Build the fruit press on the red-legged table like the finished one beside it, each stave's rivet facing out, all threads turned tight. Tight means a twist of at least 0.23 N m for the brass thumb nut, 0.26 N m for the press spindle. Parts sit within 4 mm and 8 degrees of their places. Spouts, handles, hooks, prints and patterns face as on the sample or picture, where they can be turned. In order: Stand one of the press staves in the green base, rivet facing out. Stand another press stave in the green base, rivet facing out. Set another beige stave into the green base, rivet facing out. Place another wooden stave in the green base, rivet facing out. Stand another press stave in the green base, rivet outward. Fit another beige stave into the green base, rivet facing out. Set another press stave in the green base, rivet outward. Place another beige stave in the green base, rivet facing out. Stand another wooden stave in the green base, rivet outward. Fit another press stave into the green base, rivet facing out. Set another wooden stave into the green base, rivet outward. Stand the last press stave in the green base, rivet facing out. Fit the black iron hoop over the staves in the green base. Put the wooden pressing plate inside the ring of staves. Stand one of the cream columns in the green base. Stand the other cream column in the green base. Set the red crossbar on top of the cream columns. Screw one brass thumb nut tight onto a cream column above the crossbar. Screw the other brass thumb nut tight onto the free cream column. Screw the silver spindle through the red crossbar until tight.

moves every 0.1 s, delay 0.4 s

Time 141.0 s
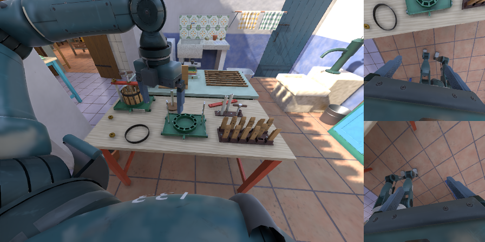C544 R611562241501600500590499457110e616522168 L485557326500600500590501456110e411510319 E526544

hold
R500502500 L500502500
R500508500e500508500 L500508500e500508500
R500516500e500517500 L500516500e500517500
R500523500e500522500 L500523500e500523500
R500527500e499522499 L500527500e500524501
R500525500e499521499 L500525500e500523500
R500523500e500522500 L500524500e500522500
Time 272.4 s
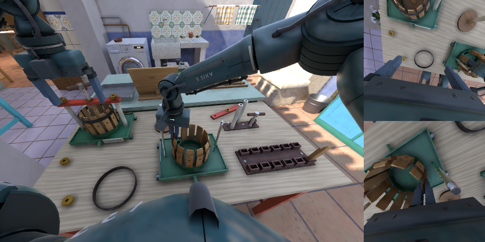C543 R494596330499600500401499513006e551506297 L427551325500600500599500514110e377514272 E507543

hold
hold
hold
R500495500
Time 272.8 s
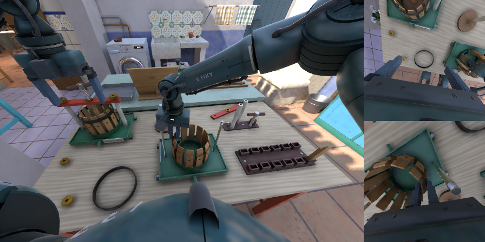C543 R494596330499600500401499513015e551506297 L427551325500600500599500514110e377514272 E507543

R500484500
R503477499
R509480498500498500500
R519487494500495500500
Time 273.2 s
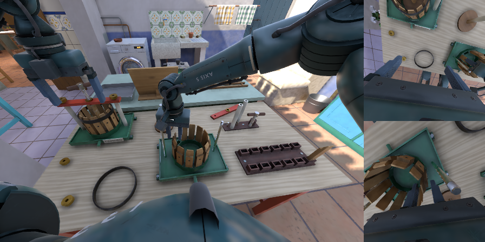C543 R494595330499600500401499513031e551506297 L427551325500600500599500514110e377514272 E507543

R534493490500491500500
R546496486500487500500
R551498485500485500500
R552499484500483500500
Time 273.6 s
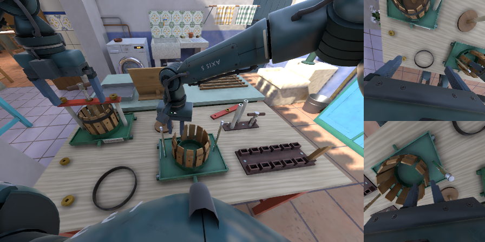C543 R497587329499600501401499511031e554503295 L427551325500600500599500514110e377514272 E507543

R553500484499482500500e547496481
R553500483499481499500e547498478
R552499483500480499500e547502476
R552499484500479499500e552510474
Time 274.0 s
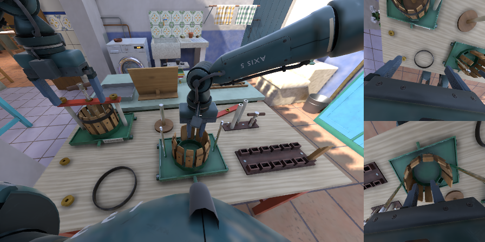C543 R515586323499600501400499492031e571498291 L427551325500600500599500514110e377514272 E507543

R553500484500479499500e555521472
R553500485499478500500e556530469
R554500488499477500500e552534465
R555500491500477499500e545535462
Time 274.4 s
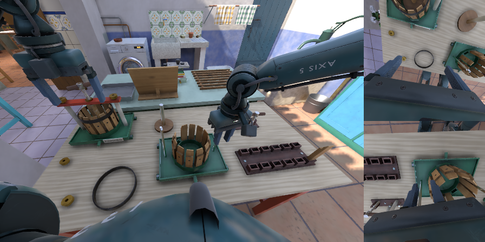C543 R538586315499600500407499464031e592497282 L427551325500600500599500514110e377514272 E507543

R555500495500478499500
R555499499500478499500
R555499503500477499500e522527467
R555500506499477499500
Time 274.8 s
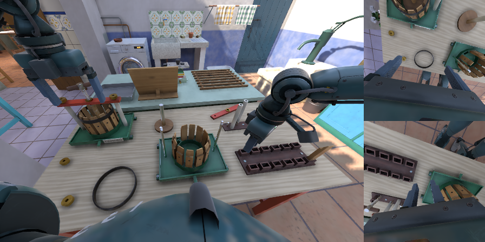C543 R560586309499600500424499435031e615509268 L427551325500600500599500514110e377514272 E507543

R555500508499478499500
R554500509500479500500
R554500509500479500500
R555500509500479499500
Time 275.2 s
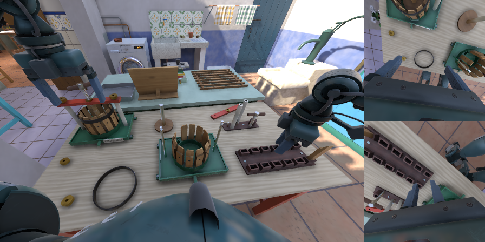C543 R583586308499600500449500414031e628521252 L427551325500600500599500514110e377514272 E507543

R554499509500480499500
R553499509500482500500e501501495
R552500509500484500500e500499499
R548501508500486499500e499499503
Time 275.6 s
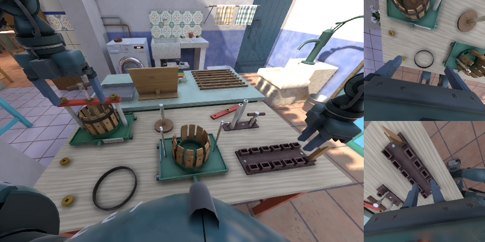C543 R607586312499600500478500402031e632528243 L427551325500600500599500514110e377514272 E507543

R540503507500489499500e499500506
R529504506500492499500e499501506
R517505503500495500500e499499504
R509507501500497500500
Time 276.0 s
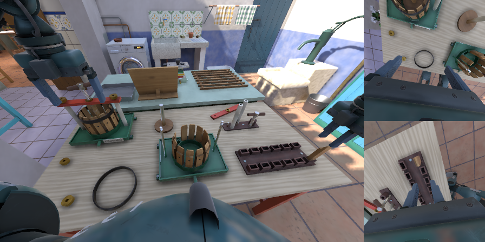C543 R627586315499600500500500400031e633530241 L427551325500600500599500514110e377514272 E507543

R503506501
R500505501
R500503500
R500502500
